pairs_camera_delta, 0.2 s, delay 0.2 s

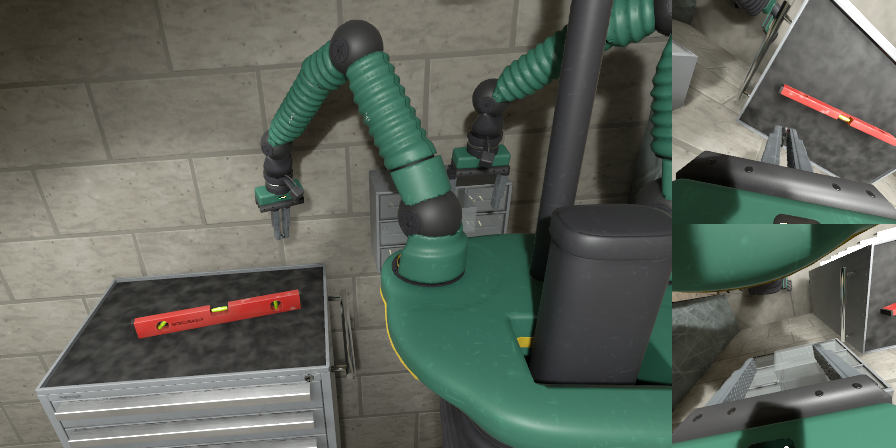R 314 -45 1030, 5 76 65, -100 7 -1, 96. L -142 23 1166, -3 78 63, -91 23 -34, 12. Camera 769, -6 -89 -45

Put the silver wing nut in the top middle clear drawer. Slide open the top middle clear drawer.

R: position x=+87 y=-41 z=-6 rotation rx=-5.8 ry=+0.4 rz=-0.2 | L: position x=+85 y=-43 z=-33 rotation rx=+0.4 ry=+4.1 rz=+2.0 grip=-11
